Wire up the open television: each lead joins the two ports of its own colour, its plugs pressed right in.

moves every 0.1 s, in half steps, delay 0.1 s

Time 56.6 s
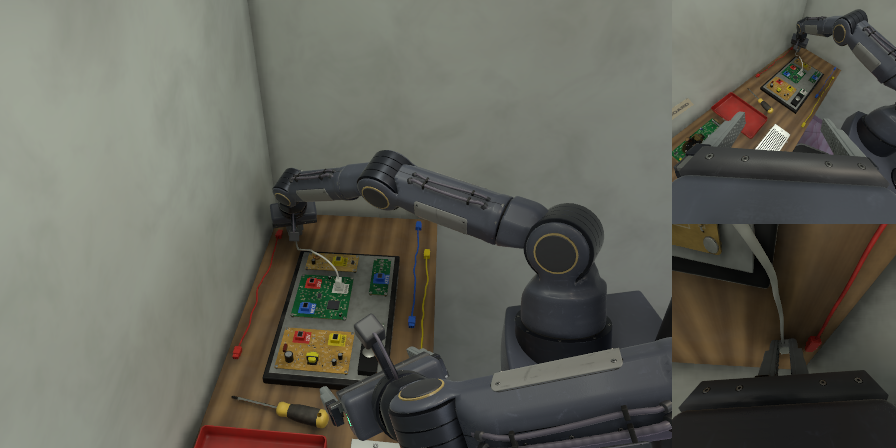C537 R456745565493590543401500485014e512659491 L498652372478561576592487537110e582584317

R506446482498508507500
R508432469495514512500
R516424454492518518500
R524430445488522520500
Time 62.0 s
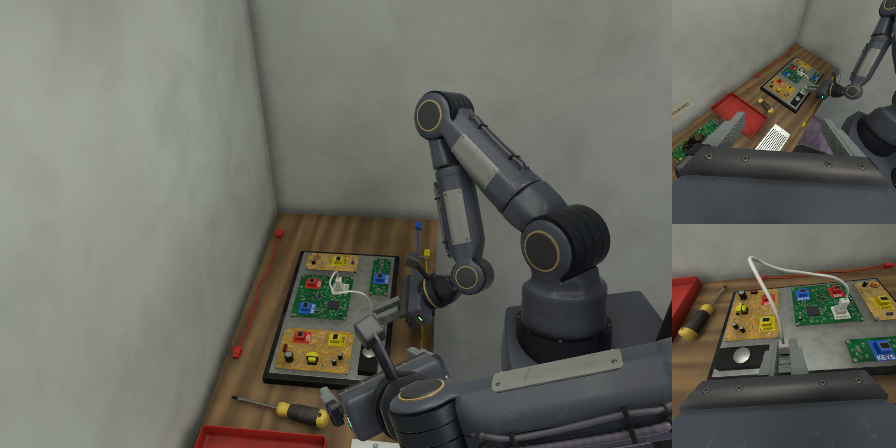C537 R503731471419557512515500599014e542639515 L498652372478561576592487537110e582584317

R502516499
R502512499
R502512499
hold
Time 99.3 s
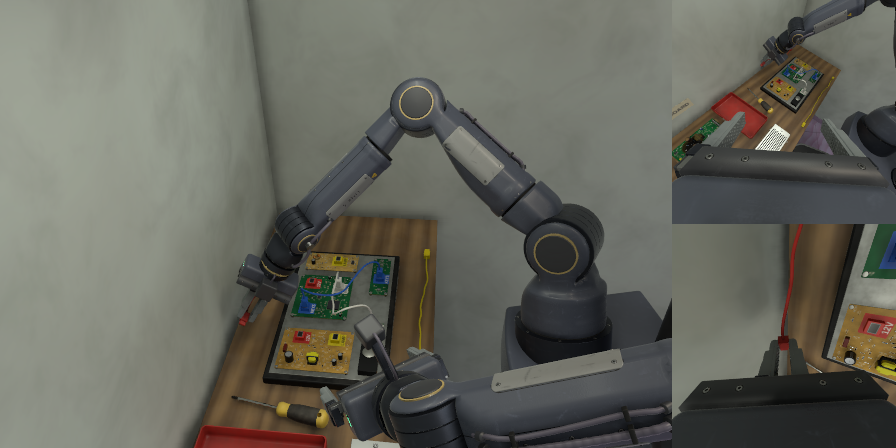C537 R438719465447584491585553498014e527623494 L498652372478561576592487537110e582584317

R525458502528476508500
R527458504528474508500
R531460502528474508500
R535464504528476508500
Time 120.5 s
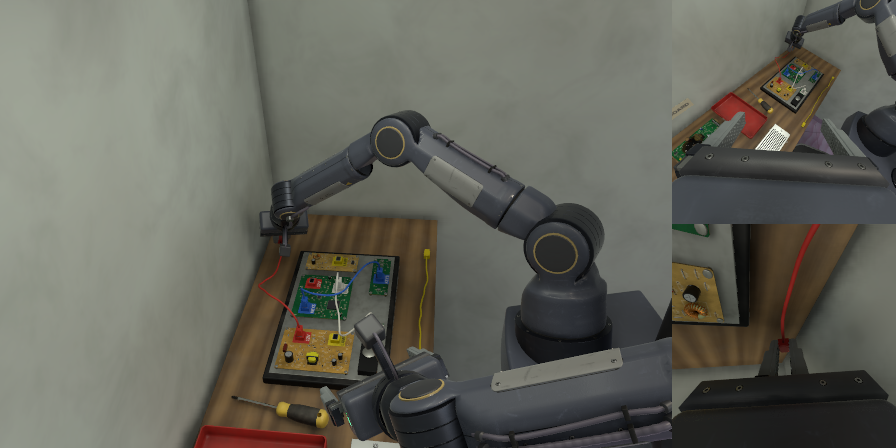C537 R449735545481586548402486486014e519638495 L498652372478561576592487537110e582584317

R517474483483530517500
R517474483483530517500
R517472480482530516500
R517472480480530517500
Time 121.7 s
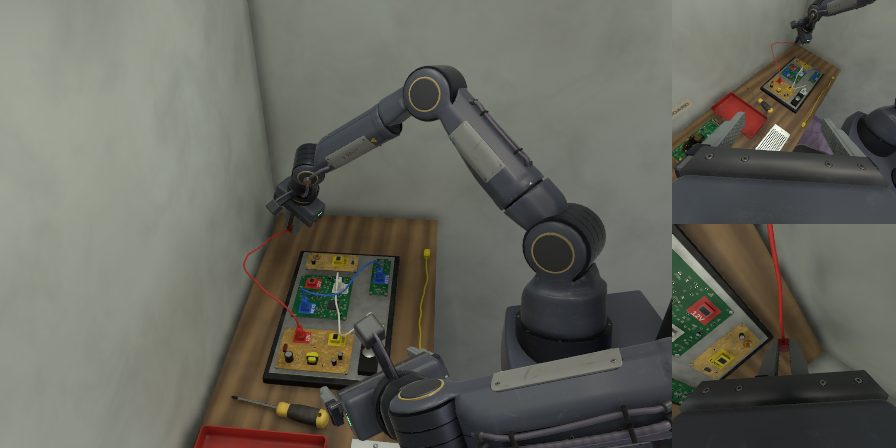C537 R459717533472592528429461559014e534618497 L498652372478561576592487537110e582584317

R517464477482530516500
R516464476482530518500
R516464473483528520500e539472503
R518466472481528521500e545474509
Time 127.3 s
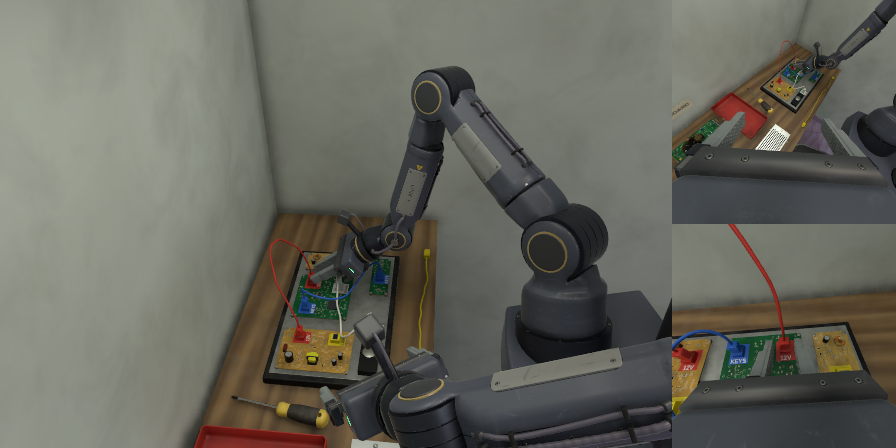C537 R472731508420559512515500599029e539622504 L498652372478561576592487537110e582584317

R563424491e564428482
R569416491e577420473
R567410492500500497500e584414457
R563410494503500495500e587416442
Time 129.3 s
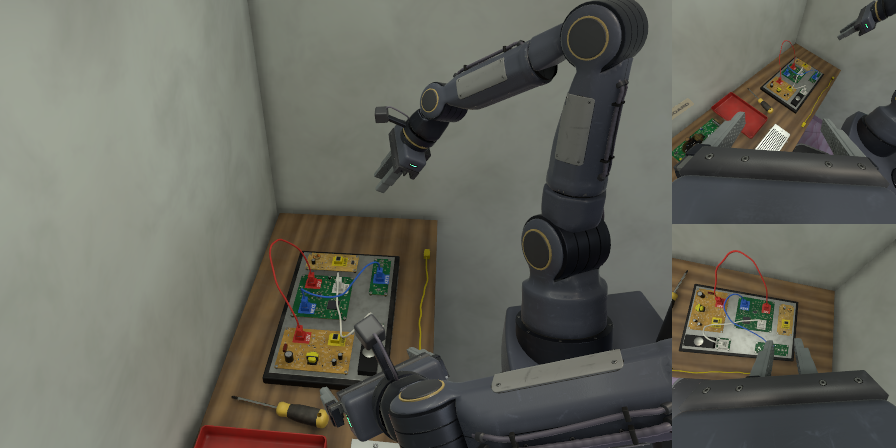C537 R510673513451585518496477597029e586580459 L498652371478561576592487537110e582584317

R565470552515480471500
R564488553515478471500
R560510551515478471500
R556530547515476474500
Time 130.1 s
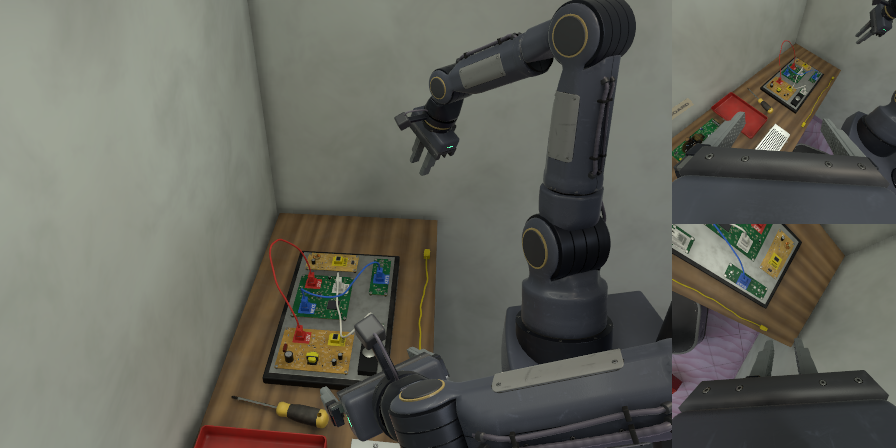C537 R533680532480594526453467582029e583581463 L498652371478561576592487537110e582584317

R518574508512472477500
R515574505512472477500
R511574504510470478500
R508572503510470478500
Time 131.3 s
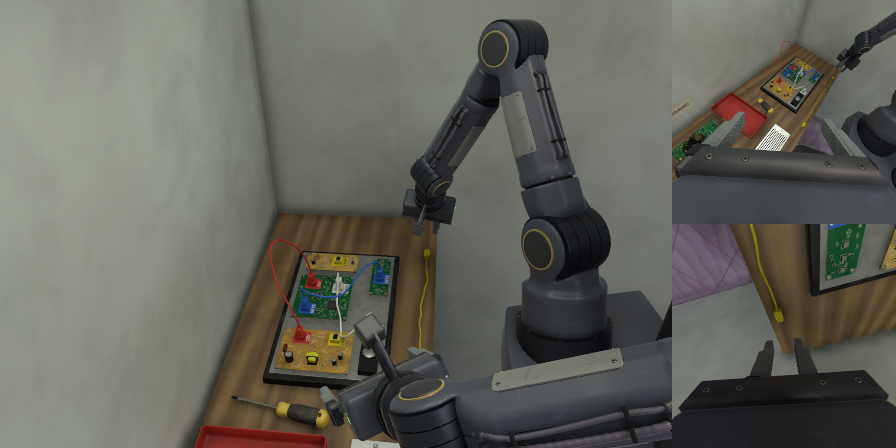C537 R539726536505591541404493527029e566600498 L498652372478561576592487537110e582584317

R506542500505484488500
R504528499502490493500
R503514500
hold
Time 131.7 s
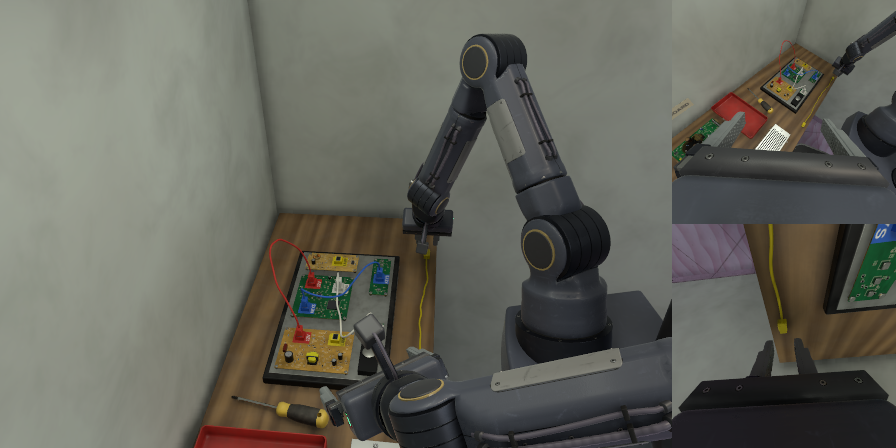C537 R539735536507589544401500516029e560608505 L498652372478561576592487537110e582584317

hold
hold
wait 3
R504512499502500499500
R506528500
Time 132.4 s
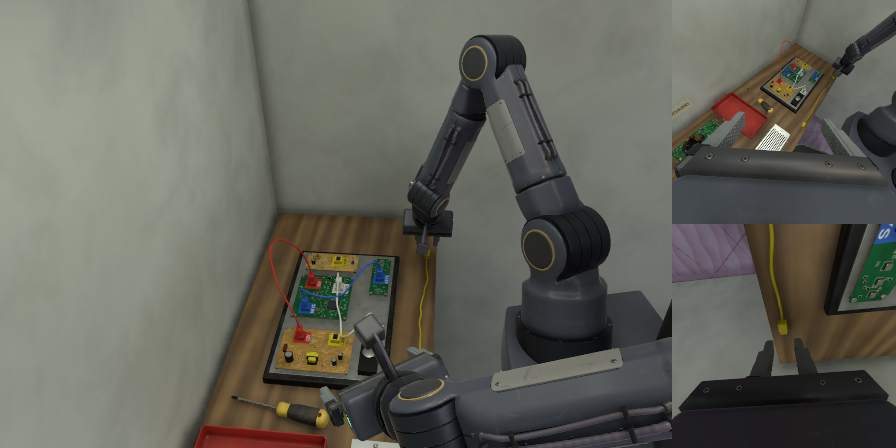C537 R539735536507589544401500516029e560609505 L498652372478561576592487537110e582584317

R503540500
R503544500501502502500
R503534500
R502522499
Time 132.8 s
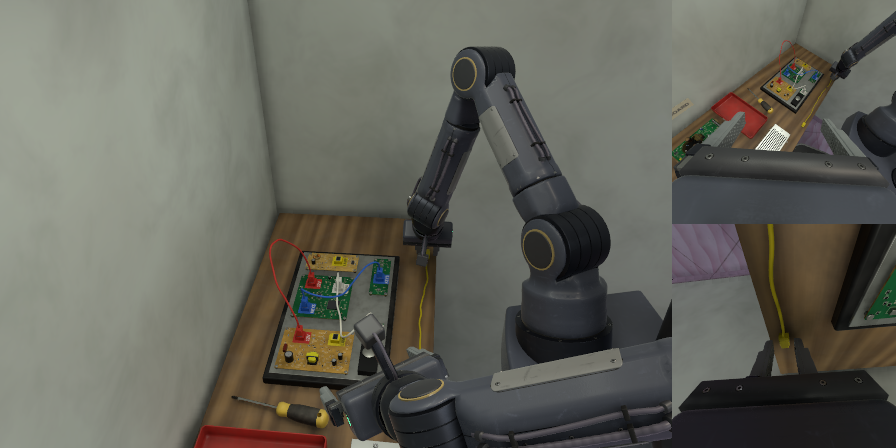C537 R540744536508589545401500517029e557616510 L498652372478561576592487537110e582584317

R502508499
R502502499
hold
R502498499500500500471
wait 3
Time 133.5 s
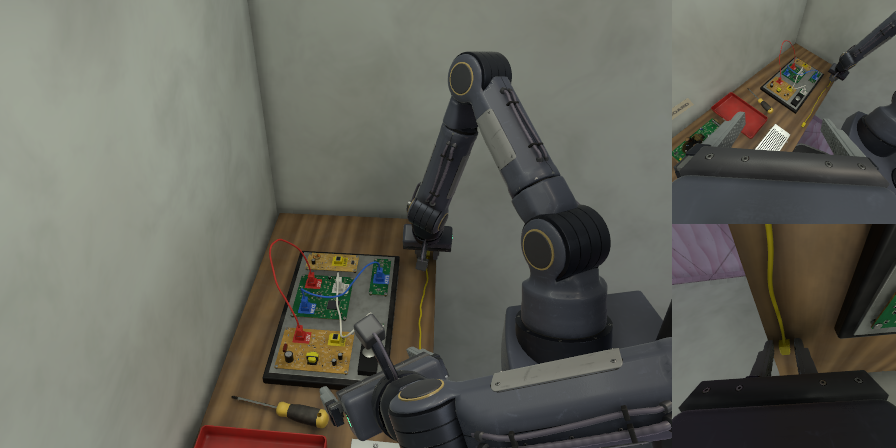C537 R540746536508589545401500517029e556619512 L498652372478561576592487537110e582584317

hold
hold
hold
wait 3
R499486498
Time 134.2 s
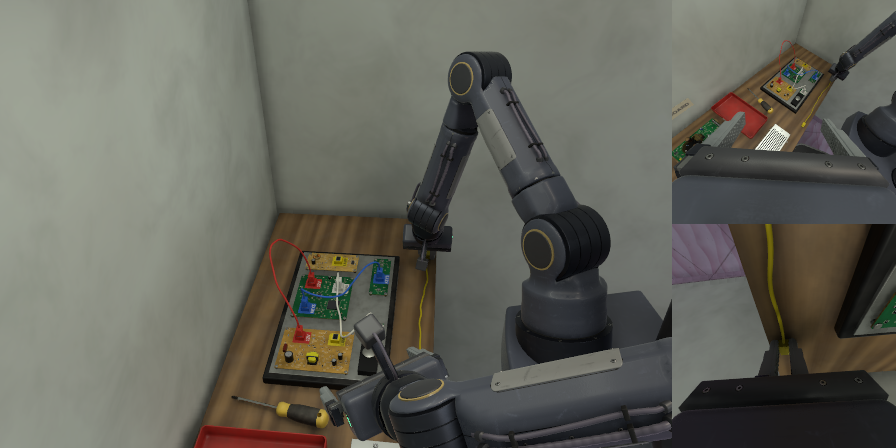C537 R540746536508589545401500517014e556619512 L498652372478561576592487537110e582584317

R493472501
R482456500497502503500
R470448502495504507500
R459446501492508512500
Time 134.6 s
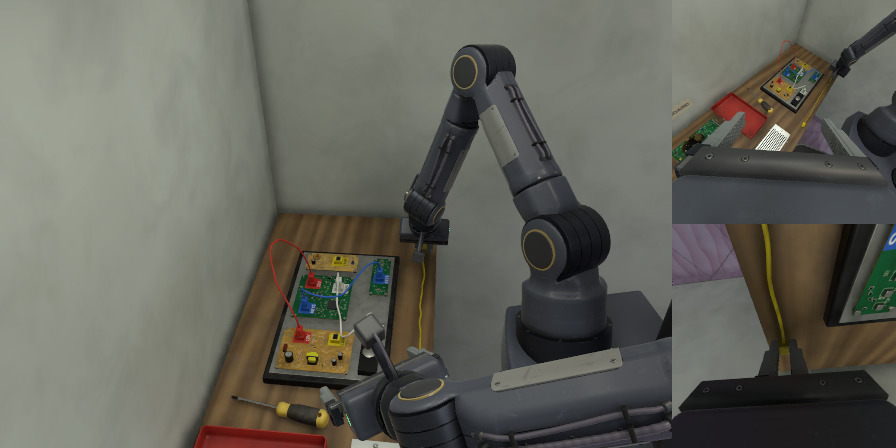C537 R537740537507590544402499518014e557614509 L498652372478561576592487537110e582584317

R453452498489512518500
R452462496487516522500
R453470498485520526500
R456478495484522527500
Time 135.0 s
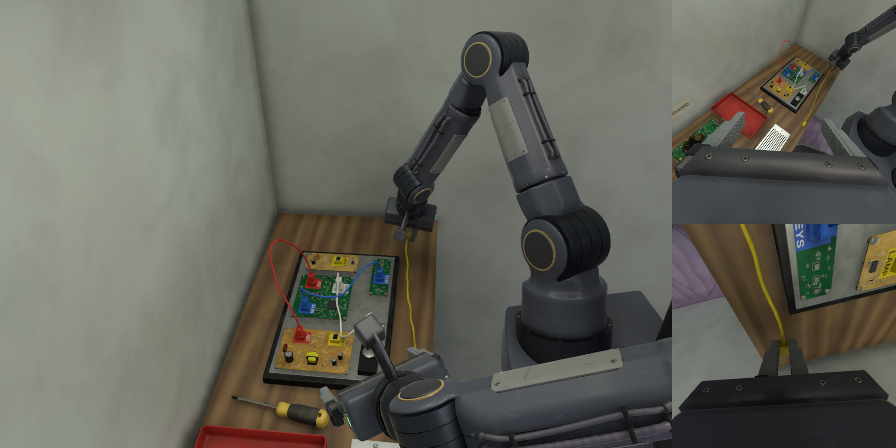C537 R526731536499593536405488528014e560606503 L498653372478561576592487537110e582584317

R458480494484522527500
R458482494487522527500
R459484493487524527500
R462486493488524526500e519502507
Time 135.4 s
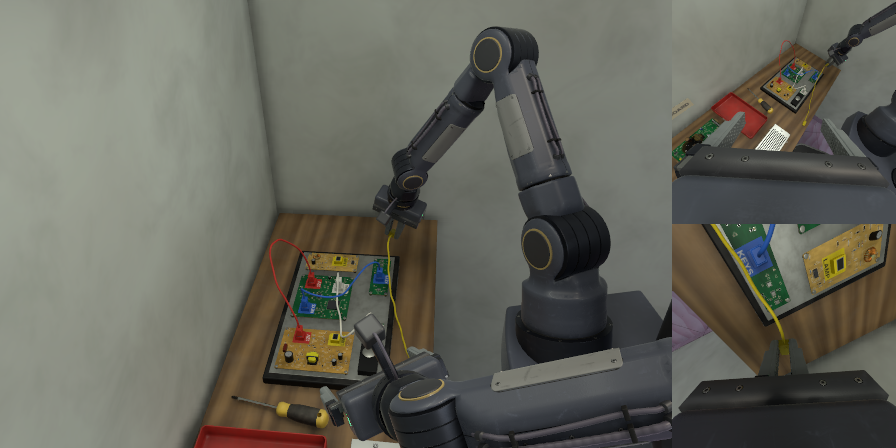C537 R517727535485595527415474545014e564605503 L498652372478561576592487537110e582584317

R464486494488524526500e518504508
R466486495487524527500
R468486493487524527500
R469488492485524526500
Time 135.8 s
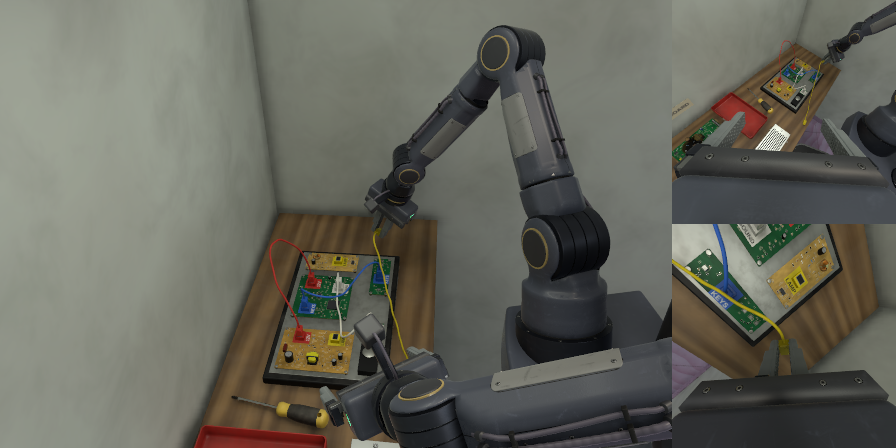C537 R509724535471593522431464563014e568606505 L498652372478561576592487537110e582584317

R468490490485522526500
R471490493487524527500
R472490492487522527500
R472490492485522526500
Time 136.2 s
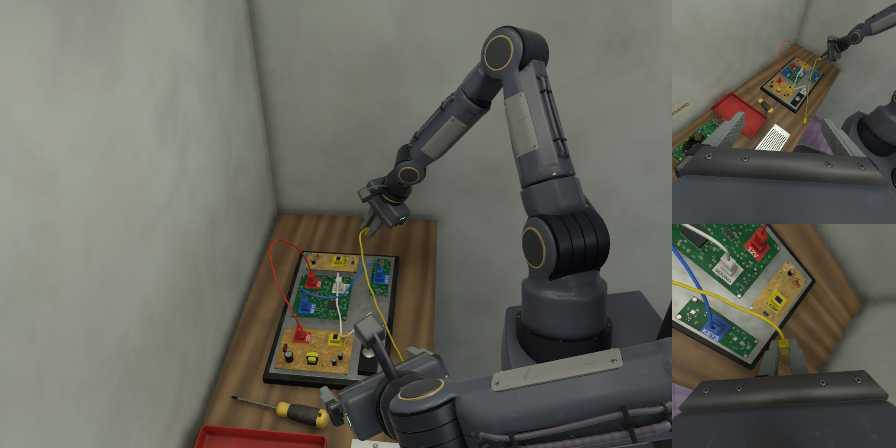C537 R502722533457588519450460577014e570606506 L498652372478561576592487537110e582584317

R474492494485522526500
R474492494484522527500
R475492492482520528500
R475494492481520527500
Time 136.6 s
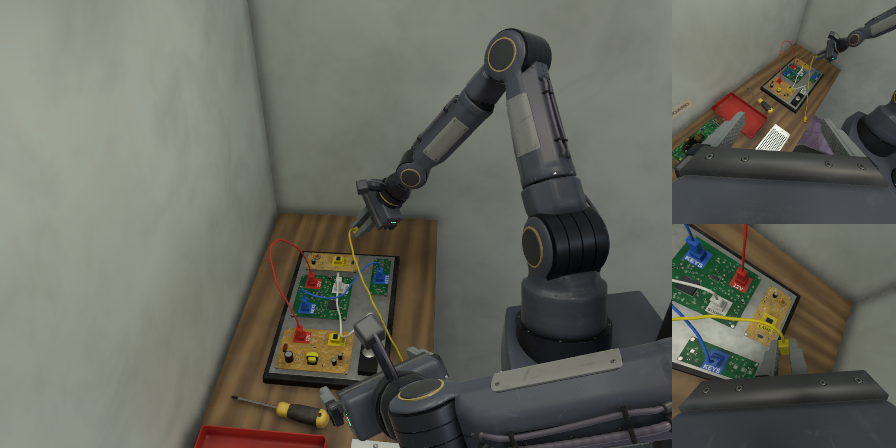C537 R496721532443581516471462588014e572609509 L498653372478561576592487537110e582584317

R475494492481518527500
R477494491482518528500
R479496491482518528500
R478500490481516527500e518540527
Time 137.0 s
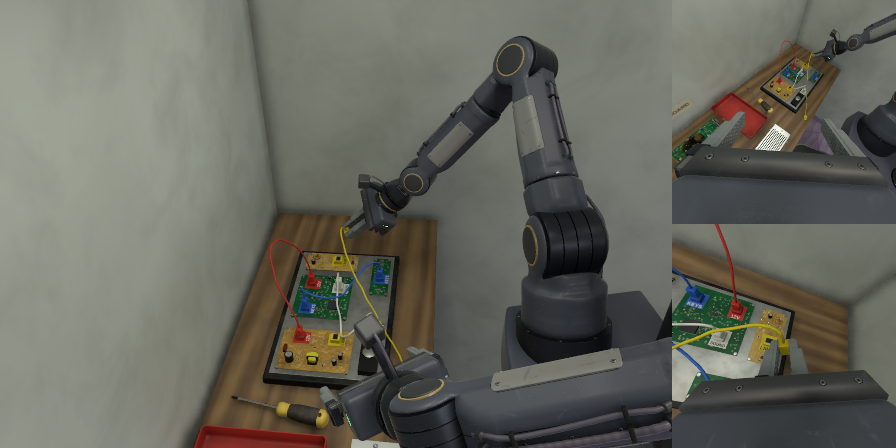C537 R490720531430570515491471595014e578616514 L498652372478561576592487537110e582584317

R480502488478516527500
R482506489478516527500
R487510490478514527500
R491512492480512525500
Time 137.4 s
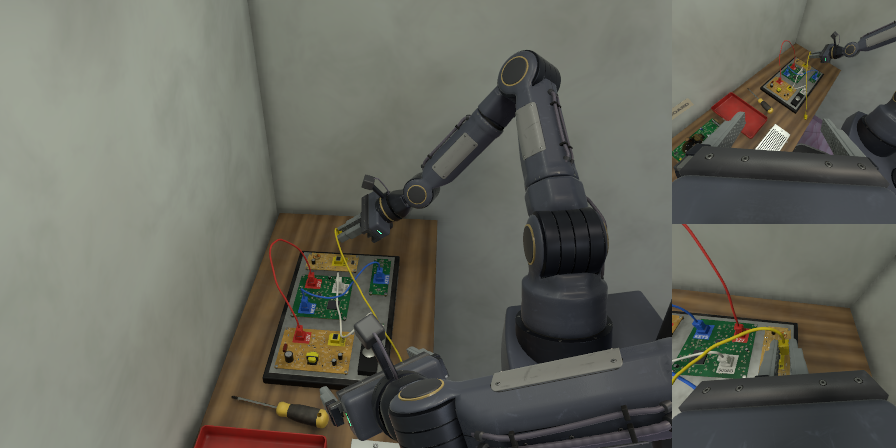C537 R486721529420558514507486599014e582625520 L498652372478561576592487537110e582584317

R493512495483512523500
R496510495487508516500
R500508497492504509500
R502504499495502504500
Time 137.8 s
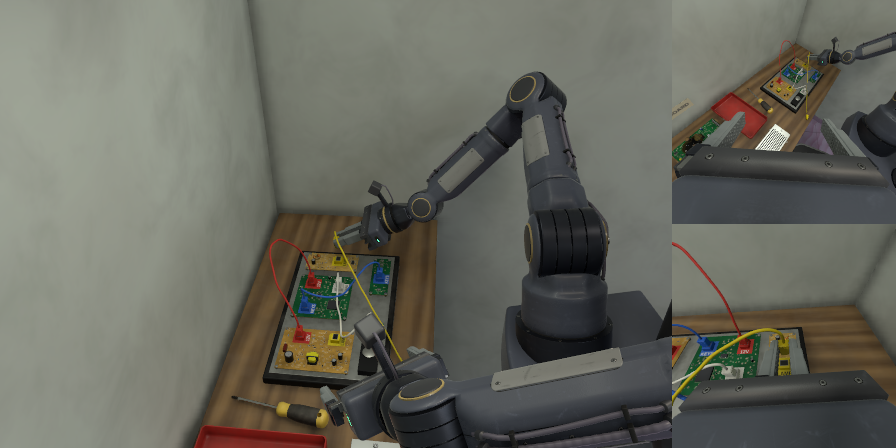C537 R484724528413548513515499599014e589639526 L498652372478561576592487537110e582584317

hold
hold
hold
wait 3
R503504497
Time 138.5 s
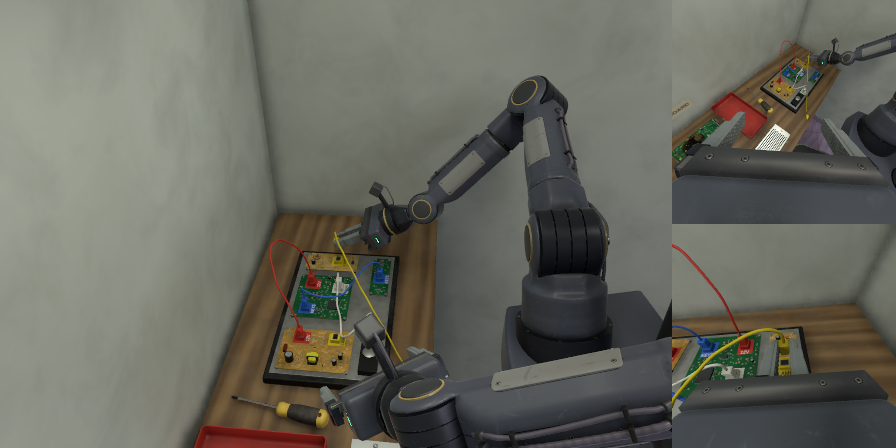C537 R484725528413547513515500599014e590641526 L498652372478561576592487537110e582584317

R503510495
R505520493
R505526493502502499500
R503526495
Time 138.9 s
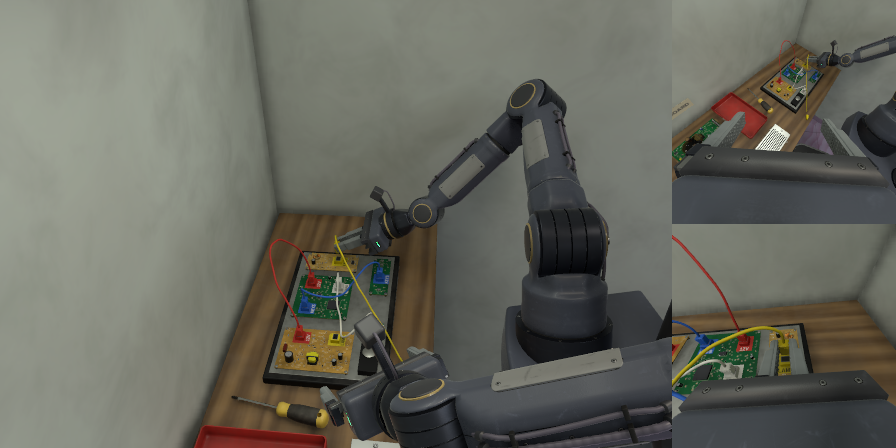C537 R485728527413547514516500599014e590643527 L498652372478561576592487537110e582584317

R500522497
R502520499
R502514499
R504510499
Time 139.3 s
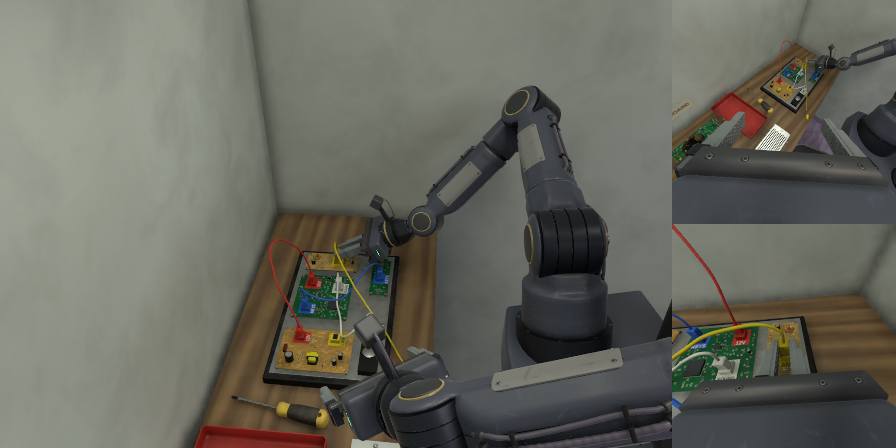C537 R484733527413547514516500599014e588647528 L498652372478561576592487537110e582584317

R502512499
R502514499
hold
hold
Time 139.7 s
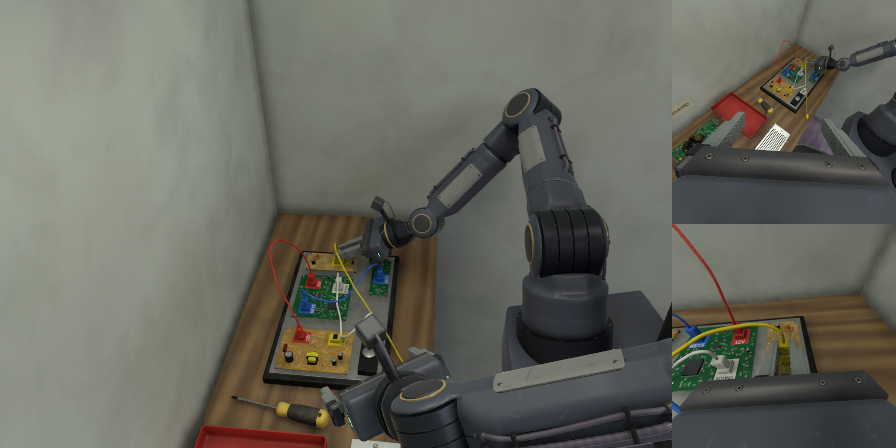C537 R484733527413546515516499599014e588649528 L498652371478561576592487537110e582584317

hold
R499516498
R497522500
R496520498
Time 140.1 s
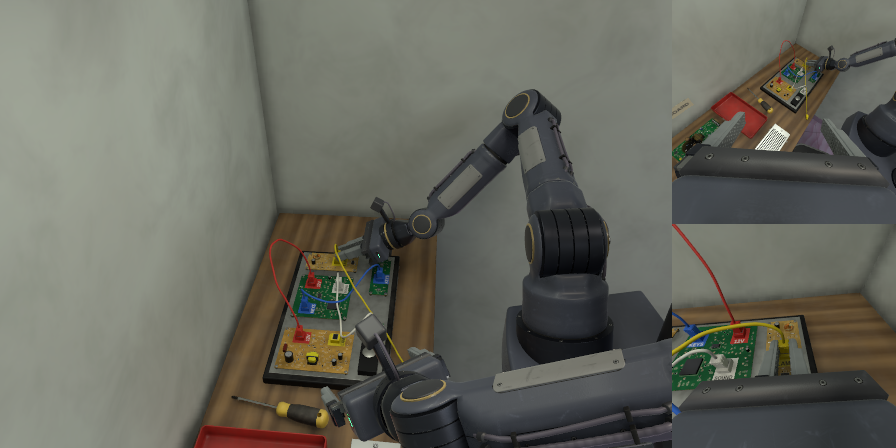C537 R484734527413547515516499599014e588650528 L498652371478561576592487537110e582584317

hold
hold
R500508497e489492499
R503498497499498496515e492482497
Re496486498
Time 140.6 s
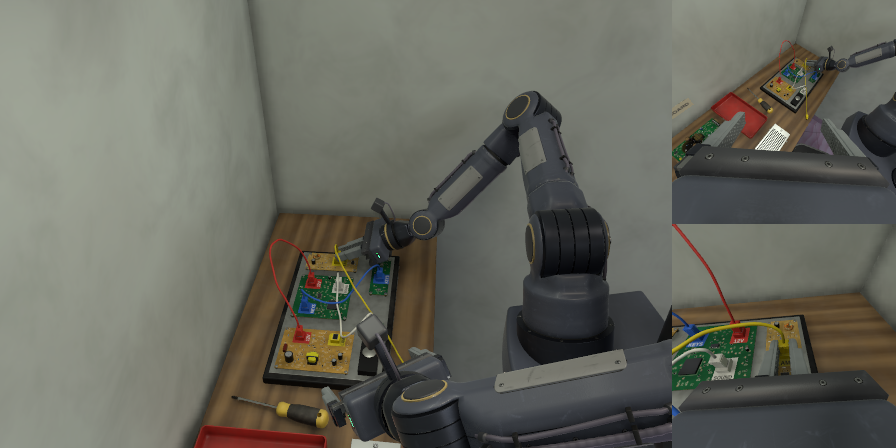C537 R484734527413546515516500599014e588650528 L498652371478561576592487537110e582584317

R502496496
hold
hold
hold
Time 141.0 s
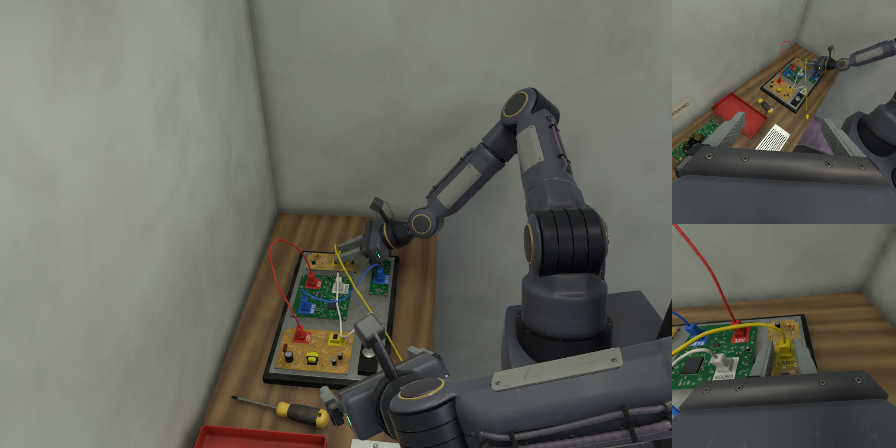C537 R484734527413548514515500599029e587648528 L498652372478561576592487537110e582584317

R512488498499504498500
R519474497495510497500
R526454496492516494500
R529436494488522489500
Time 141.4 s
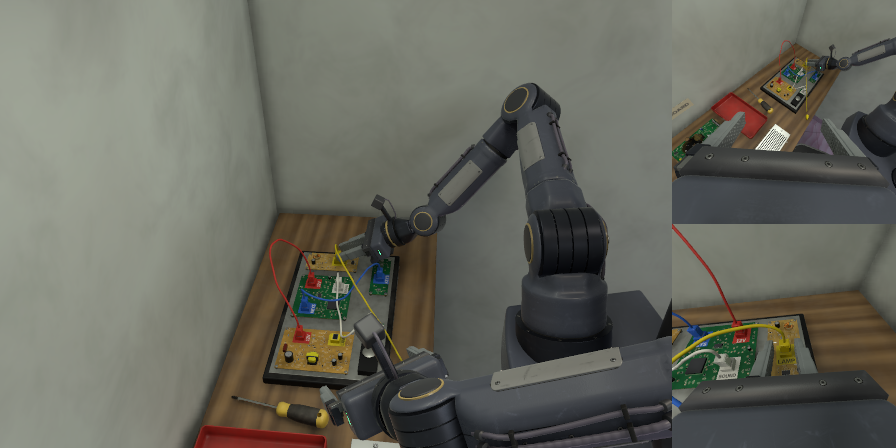C537 R486732527414549516519501598029e587644527 L498652372478561576592487537110e582584317

R523416490485528486500
R515404487484530487500
R510398478481530487500
R510404465481530487500
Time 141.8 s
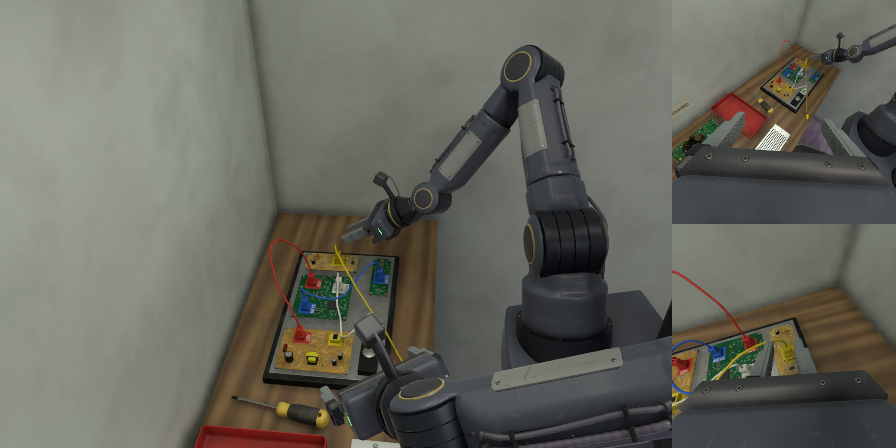C537 R491716525423558525537509593029e582618517 L498652372478561576592487537110e582584317

R512418450482528489500
R516428439482526489500
R519444436485522489500
R519456436487518490500
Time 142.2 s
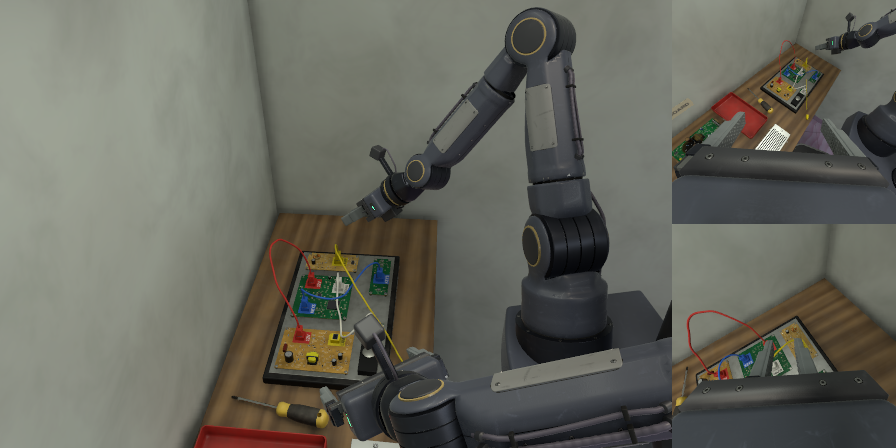C537 R493698515434568532556516581029e576594492 L498653371478561576592487537110e582584317

R519470445489514493500
R518478453489512493500
R518482456489512493500
R516482454489512493500
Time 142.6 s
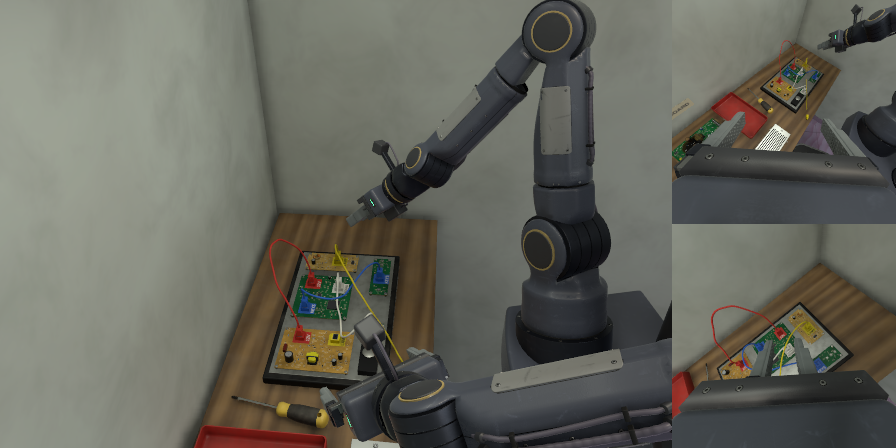C537 R496691503442575533565519573029e578585477 L498652371478561576592487537110e582584317

R518484448489512493500
R522486439488512492500
R527494427484512487500
R531500416480514486500
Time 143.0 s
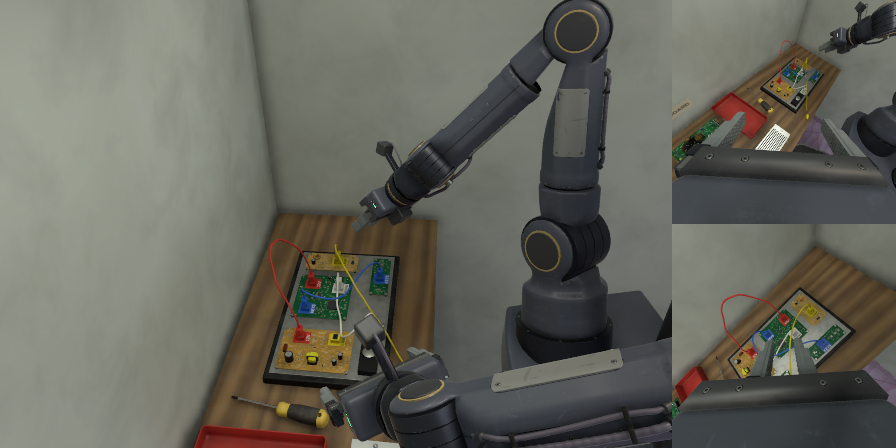C537 R500687492448580531572521566029e583582470 L498652371478561576592487537110e582584317

R536512406476516484500
R537526402473516481500
R537542408471514478500
R536554416469514476500
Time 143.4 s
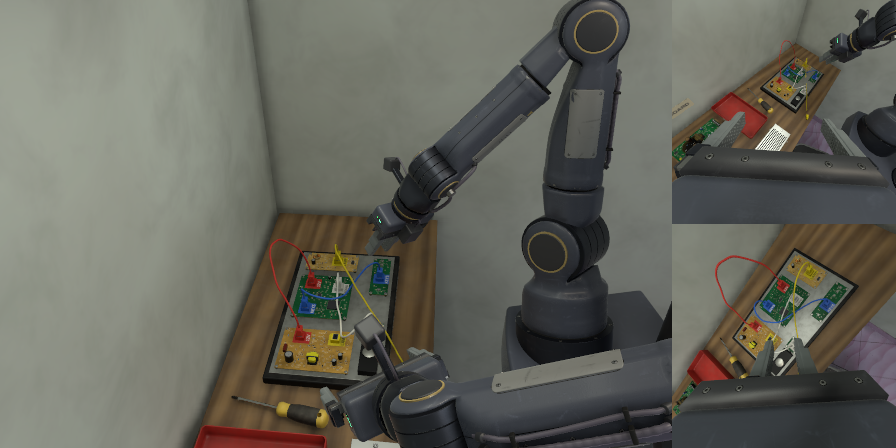C537 R506689473461589522581522554029e584582469 L498652371478561576592487537110e582584317

R533562427469512476500
R530568437471508475500e427536565
R527570445469506473500e422548572
R525568452468506475500e424554568
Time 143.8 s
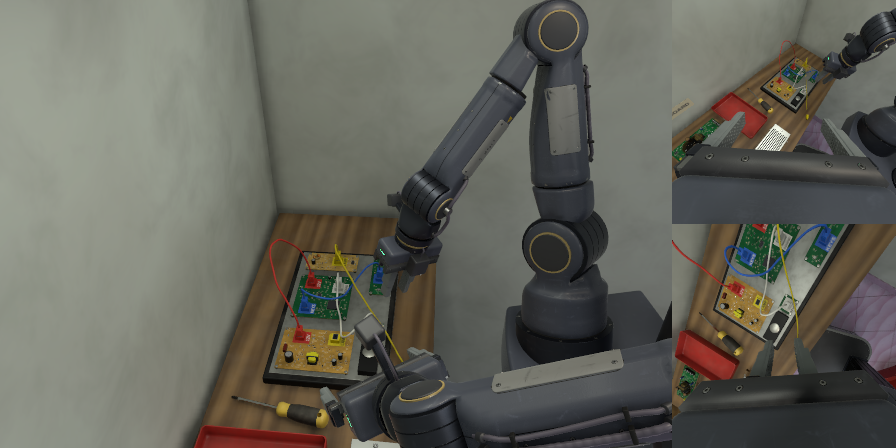C537 R513702457479598504589517543029e572587480 L498653371478561576592487537110e582584317

R523568456469506476500e427560565
R523566459469504476500
R522566461469504476500
R520564462471504478500
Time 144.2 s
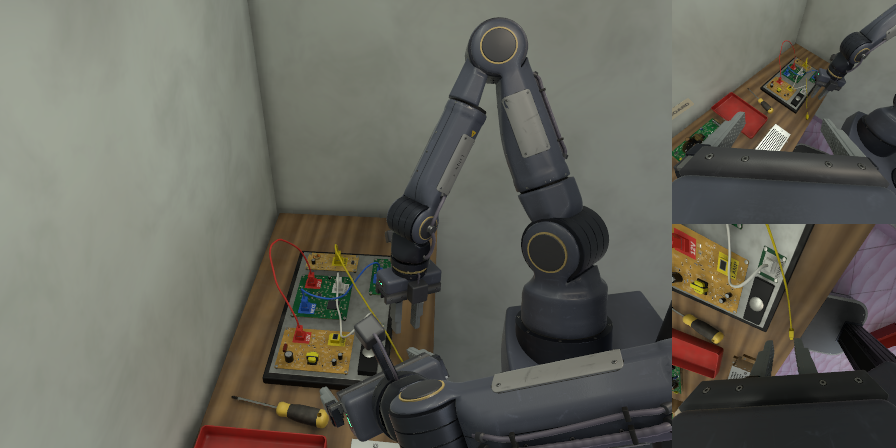C537 R518717448497598482593509536029e556601495 L498652371478561576592487537110e582584317

R518562466472502479500
R518556472477500483500
R514544480484500487500
R508530488489502493500
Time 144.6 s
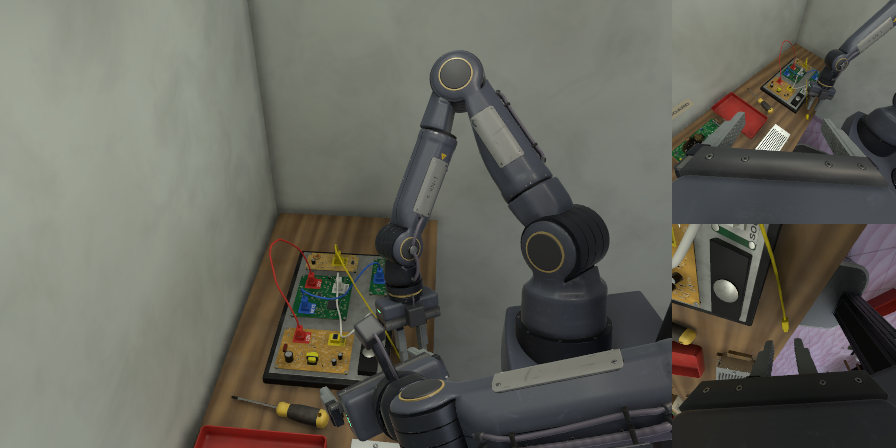C537 R521731440512592463594502533029e545619506 L498652372478561576592487537110e582584317

R505516493
hold
hold
hold
